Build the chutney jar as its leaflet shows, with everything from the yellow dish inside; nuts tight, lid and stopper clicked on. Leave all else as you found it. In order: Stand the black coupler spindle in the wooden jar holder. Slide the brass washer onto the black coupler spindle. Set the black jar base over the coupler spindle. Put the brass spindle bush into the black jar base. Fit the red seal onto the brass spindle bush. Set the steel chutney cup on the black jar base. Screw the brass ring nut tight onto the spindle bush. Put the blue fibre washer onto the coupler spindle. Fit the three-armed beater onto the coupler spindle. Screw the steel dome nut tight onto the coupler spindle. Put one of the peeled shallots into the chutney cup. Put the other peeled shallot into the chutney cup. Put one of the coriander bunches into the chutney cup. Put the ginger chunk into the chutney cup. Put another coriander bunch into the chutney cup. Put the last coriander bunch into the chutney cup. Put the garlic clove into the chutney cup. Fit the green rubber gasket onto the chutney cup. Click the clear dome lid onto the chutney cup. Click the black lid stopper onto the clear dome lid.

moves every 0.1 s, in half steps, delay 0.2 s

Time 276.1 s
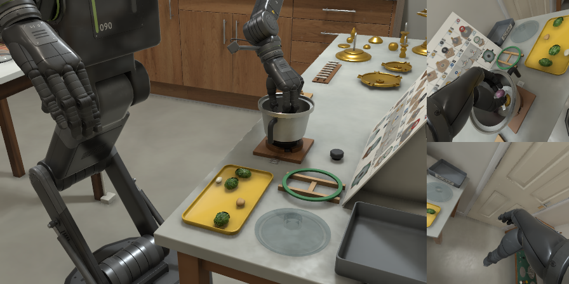C527 R444566403500600500576500435096t515488623i521606624m504606625r487607622l472604602e356551427 L539618519500600500445500583019t515470625i524434625m507436625r490457556l478459551e542542613

L497424497500494500500t500516500i500484500m500484500r500501504l500502505
L489432480500492500500t500518500i500482500m500482500r500504505
L479456459500490500500t500514500m500487500r500502505l500500502
L465488431500490500500i500495500r500501504l501500502
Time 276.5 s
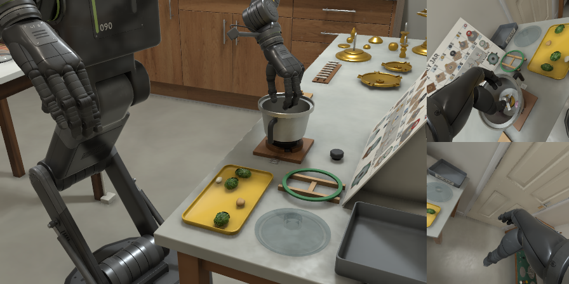C527 R444566403500600500576500435096t515488623i521606624m504606625r487607622l472604602e356551427 L539606519500600500442500582046t515483625i524421625m507423625r490458560l478461555e542537613

L455508409500490500500r500499503e530492374
L450522400501490501500r500500502
L452522401500490500500r500500502l500500502
L449526404500490500500
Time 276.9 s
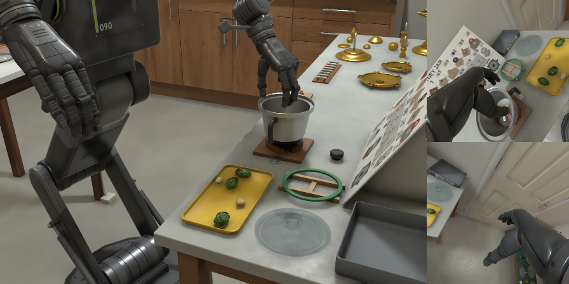C527 R444566403499600499576500435096t515488623i521606624m504606625r487607622l472604602e356552427 L531604504500600500437500577067t515494625i524412625m507413625r490459565l479461557e547535590

L449528407499490499500l500500502e486522367
L452530407499488499500e476522371
L452530407499488499500
L450530408500490500500
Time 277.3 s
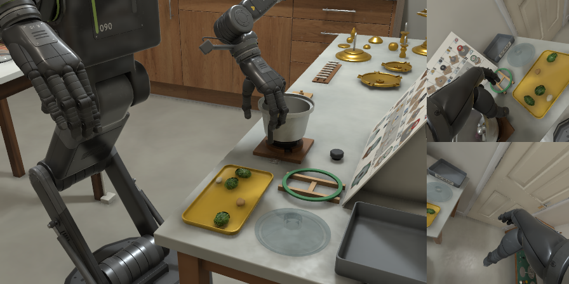C527 R444566403499600500576500435096t515488623i521606624m504606625r487607622l472604602e356552427 L521610484500600500431500572067t514494625i524412625m507413625r490459566l478461559e545540563

L450532408500490500500
L453534408497490500500e443532398
L452534409497490500500e438532407
L455536412499490499500e431534411
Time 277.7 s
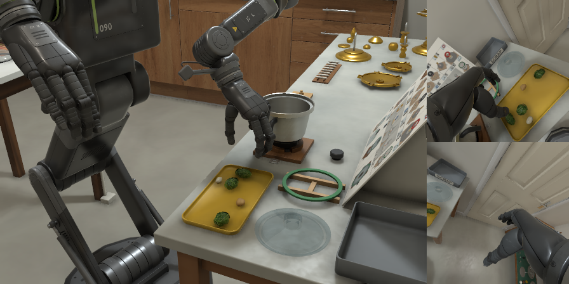C527 R444566403499600500576500435096t515488623i521606624m504606625r487607622l472604602e356552427 L511617465500600501425499567067t515494625i524412625m507413625r490459566l479461560e535547541

L456538417499490499500e428542422
L466536435499492499500e438544443
L476530453497494500500e452550466
L489526477e470544484
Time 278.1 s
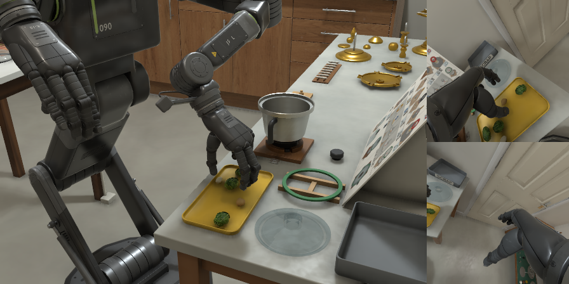C527 R444566403499600500576500435096t515488623i521606624m504606625r487607622l472604602e356552427 L502625447500600501421499561067t515494625i524412625m507413625r490459566l479461560e522555526

L497520494499498499500e484532496
L501510501
hold
hold
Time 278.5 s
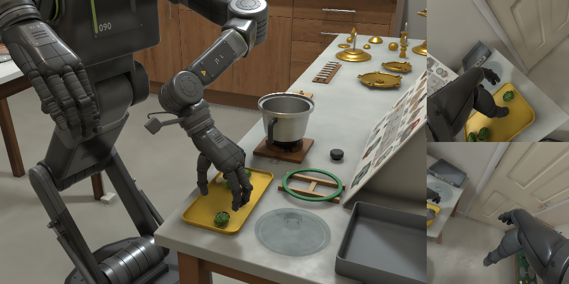C527 R444566403499600500576500435096t515488623i521606624m504606625r487607622l472604602e356552427 L500630442500600500419500559067t515494625i524412625m507413625r490459566l479461560e518561524

hold
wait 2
L501496504
hold
hold
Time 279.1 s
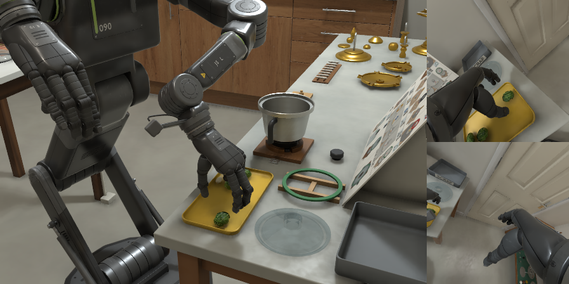C527 R444566403500600500576500435096t515488623i521606624m504606625r487607622l472604602e356552427 L500630442500600500420500559067t515494625i524412625m507413625r490459566l479461560e518561524

hold
L499506504t500496500i500506500m500505500
L497516503e492526503
L497530503m500505500e487542507
L499538501t500496500i500505500m500505500e484550507
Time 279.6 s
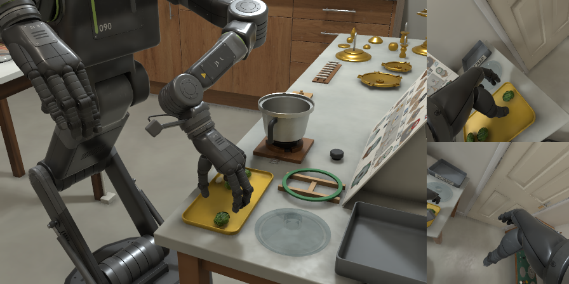C527 R444566403500600500576500435096t515488623i521606624m504606625r487607622l472604602e356552427 L500631442500600500420500559060t515492625i524417625m507416625r490459566l479461560e518563524

L499538501i500505500m500505500e483550508
L499532501t500496500i500505500m500505500e483546508
L500522503t500496500i500505500m500505500e486534508
L500514503t500496500i500505500m500505500e490524507
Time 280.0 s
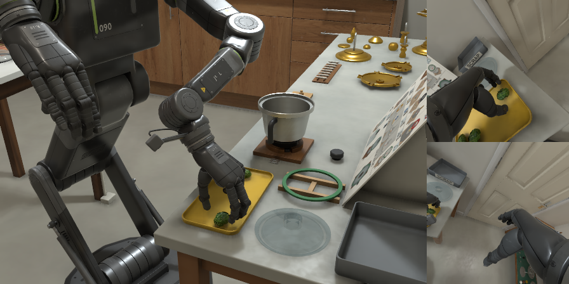C527 R444566403499600500576500435096t515488623i521606624m504606625r487607622l472604602e356552427 L499639442500600500420500559051t515488625i524422625m507422625r490459566l479461560e515573526

L500506503t500496500i500505500m500505500
Lt500495500i500505500m500505500
Lt500495500i500504500m500505500
Lt500495500i500504500m500505500
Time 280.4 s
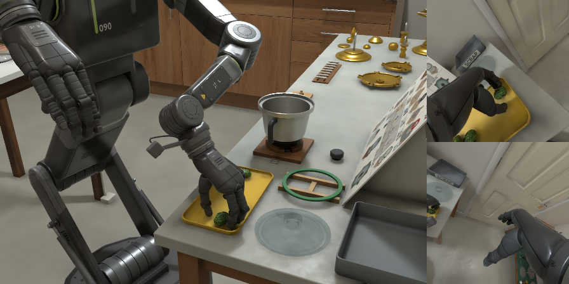C527 R444566403500600500576500435096t515488623i521606624m504606625r487607622l472604602e356552427 L499641442500600500419500559040t515484625i524428625m507428625r490459566l479461560e513576527

Lt500495500i500505500m500505500
Lt500494500m500505500
Lt500494500i500505500m500505500
Lt500494500i500505500m500505500
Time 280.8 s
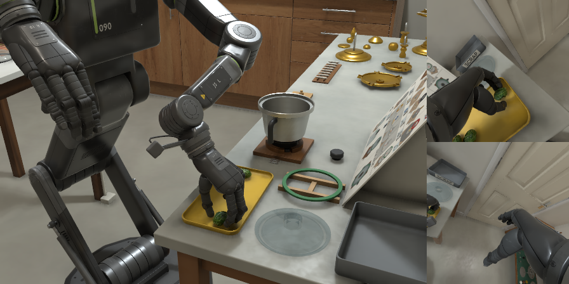C527 R444566403500600500576500435096t515488623i521606624m504606625r487607622l472604602e356552427 L499641442500600500420500559029t515478625i524434625m507434625r490459566l479461560e513576527

Lt500498500i500505500m500502500
Lt500495499i500501500
Lt501490498i499502499m499503499r500500498l500500498
Lt501485496i499504498m499505497r500500497l501500497
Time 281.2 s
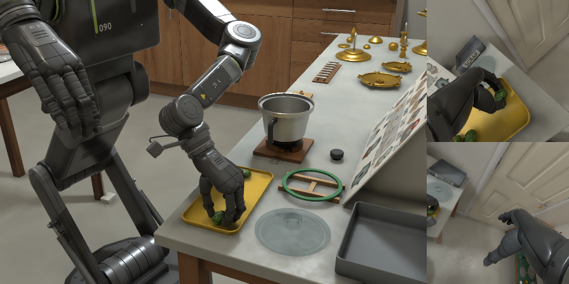C527 R444566403500600500576500435096t515488623i521606624m504606625r487607622l472604602e356552427 L499641442500600500419500559025t515477625i524437626m507436626r490459566l479461560e513576527

hold
Lt501486497i499507498m500507497r500500497l501499497
Lt501487497r500500497
L500490503l500500498
L501478504r500500497l500500498e500510506
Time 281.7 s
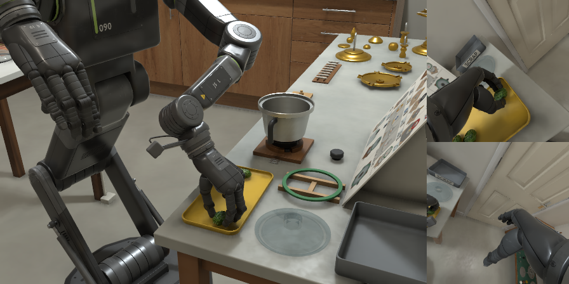C527 R444566403500600500576500435096t515488623i521606624m504606625r487607622l472604602e356552427 L499641442500600500419500559023t515474624i524436625m506436625r490460563l479460556e513576527

L510460518e517508520
L523444545r500499497l500499498
L535432566
L544430581
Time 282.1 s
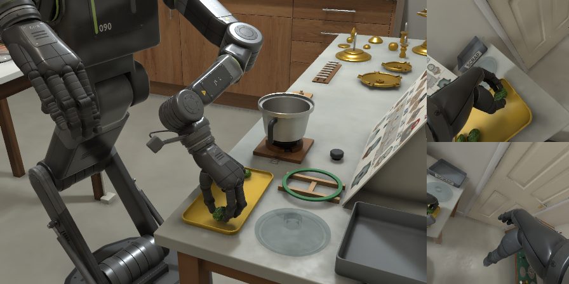C527 R444566403500600500576500435096t515488623i521606624m504606625r487607622l472604602e356552427 L501636444500600500419500559023t515474624i524436625m506437625r490460559l479460554e518576531

L550434589r499499498l500499498e569470572
L550436592501500501500e565470579
L548440593e559468582
L548444593r500499499e552470586
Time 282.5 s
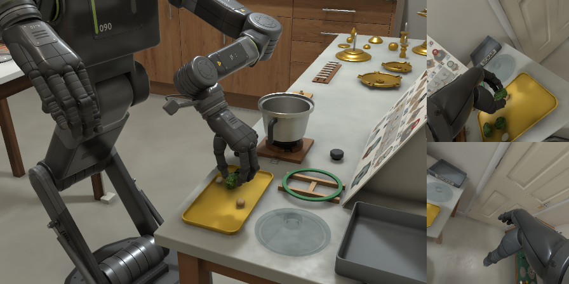C527 R444566403500600500576500435096t515488623i521606624m504606625r487607622l472604602e356552427 L510623460501600499419501559023t515474624i524436625m506437625r490458557l478459552e532571546

L551446596e547468592
L552448598e541468598
L552452600e537466607
L552456600e527468609
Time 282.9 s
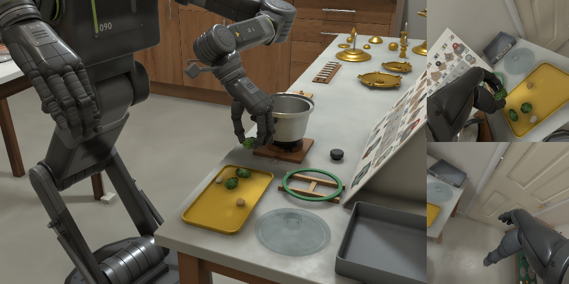C527 R444566403500600500576500435096t515488623i521606624m504606625r487607622l472604602e356551427 L520611479500600500419500559023t515474624i524436625m506437625r490457556l478459551e541565565

L554460602e518466617
L555468603e508468624
L555478603e497470627
L557492605e484474632
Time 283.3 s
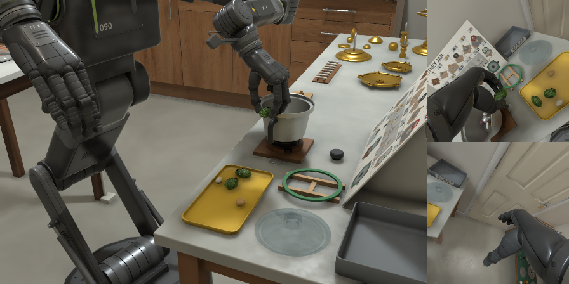C527 R444566403500600500576500435096t515488623i521606624m504606625r487607622l472604602e356551427 L530603499500600500419500559023t515475624i524436625m506437625r490457556l478459551e545558589

L552514598e475480622
L545540585
L533562564
L521566538
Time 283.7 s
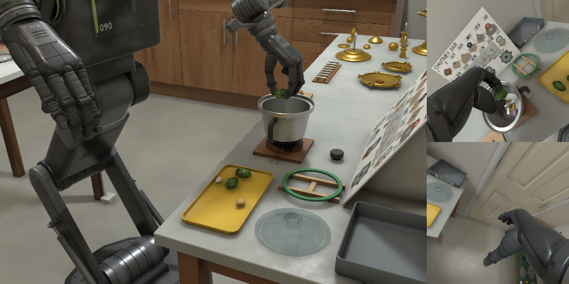C527 R444566403500600500576500435096t515488623i521606624m504606625r487607622l472604602e356552427 L541603519500600500420500559023t515475624i524436625m506437625r490457556l478459551e541554613

L510558518
L503542506
L500522500t500487497m500507498
L500508500
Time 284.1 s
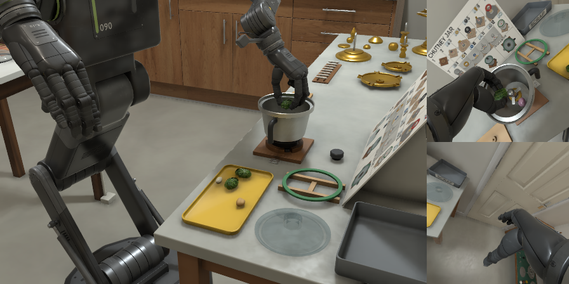C527 R444566403500600500576500435096t515488623i521606624m504606625r487607622l472604602e356552427 L545616526500600500420500559023t515475624i524436625m506437625r490457556l478459551e538557618

hold
hold
hold
hold
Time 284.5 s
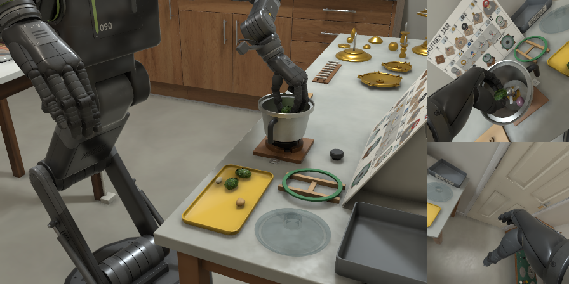C527 R444566403500600500576500435096t515488623i521606624m504606625r487607622l472604602e356552427 L545618526500600500419500559023t514475624i524436625m507437626r490457556l478459551e538557618

L500500500
L500500497
hold
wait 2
L500500500t500493499i500503499m500504499
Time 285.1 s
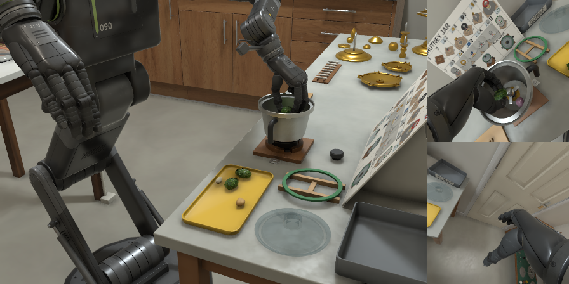C527 R444566403500600500576500435096t515488623i521606624m504606625r487607622l472604602e356552427 L545618526500600500419500559023t514475624i524436625m507437626r490457556l478459551e538558618

Lt501500500i500501500m500501500
Lt500501500i500499500m500499500
L501496501t500501500i500498500m500498500
L500484500t500501500i500497500m500497500
L499468499t500502500i500497500m500497500
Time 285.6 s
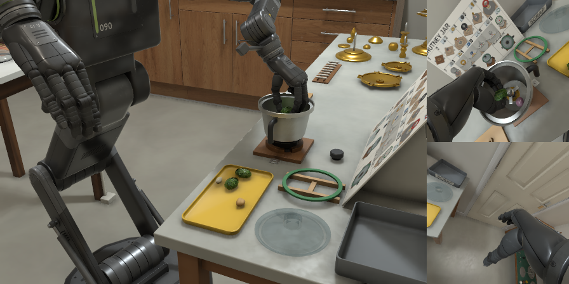C527 R444566403500600500576500435096t515488623i521606624m504606625r487607622l472604602e356552427 L545618525500600500419500559026t515477625i524436625m507436626r490457556l478459551e538558618

L493446490i500496500m500496500r500500501l500500501
L487432476t500500499r500500503l500501503
L475436449t500499500r500501503e525490441
L463452426t500498500r500502507l501502506
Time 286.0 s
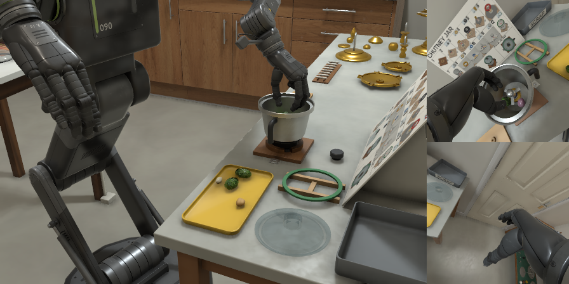C527 R444566403500600500576500435096t515488623i521606624m504606625r487607622l472604602e356552427 L544611524500600500419500559032t515478625i524432625m507432626r490458556l478459551e539556616

L458476412r500501504l500500504
L452494407r500500504l500500503
L450508405r500500502l500500502
L450516408r500500502e501522383
